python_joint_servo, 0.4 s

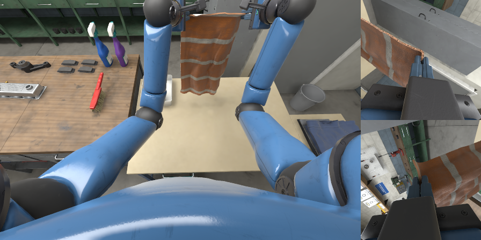R joints 14 47 114 19 -101 87, 690 -290 1337, 87 12 -47, -48 1 -88, 7. L joints -24 50 104 0 -90 100, 694 -60 1336, 82 -37 -44, 47 -1 88, 4. Torso joints 708. Base. Camera 96 -4 1616, 48 -3 -88, -6 -100 0
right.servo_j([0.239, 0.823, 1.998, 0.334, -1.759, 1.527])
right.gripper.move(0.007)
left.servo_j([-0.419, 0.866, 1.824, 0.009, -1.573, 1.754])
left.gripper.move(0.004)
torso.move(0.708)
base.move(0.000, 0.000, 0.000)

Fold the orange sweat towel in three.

right.servo_j([0.242, 0.823, 1.996, 0.336, -1.758, 1.526])
right.gripper.move(0.005)
left.servo_j([-0.419, 0.865, 1.825, -0.001, -1.574, 1.754])
left.gripper.move(0.002)
